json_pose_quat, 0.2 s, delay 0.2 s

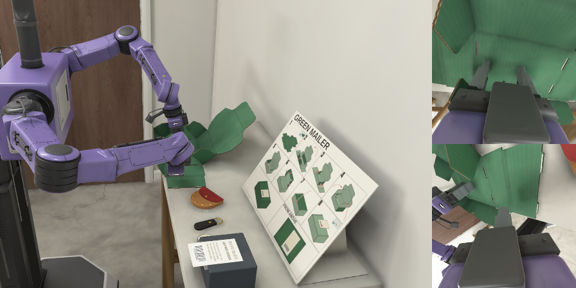R 475 -179 926, 1 69 -72, 0 -72 -69, 0. L 517 45 897, 22 0 -98, 0 -100 0, 61. Base. Camera 383 -1321 1606, 17 87 -46, 98 -17 6
{"right": {"position": [0.475, -0.179, 0.926], "rotation": [0.374, -0.927, 0.003, -0.006], "gripper": 0.000}, "left": {"position": [0.517, 0.045, 0.897], "rotation": [0.000, 0.994, -0.002, 0.108], "gripper": 0.061}, "base": [0.000, 0.000, 0.000]}

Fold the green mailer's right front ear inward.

{"right": {"position": [0.405, -0.155, 0.909], "rotation": [0.381, -0.925, 0.004, -0.005]}, "left": {"position": [0.517, 0.046, 0.890], "rotation": [0.000, 0.994, -0.002, 0.105]}}
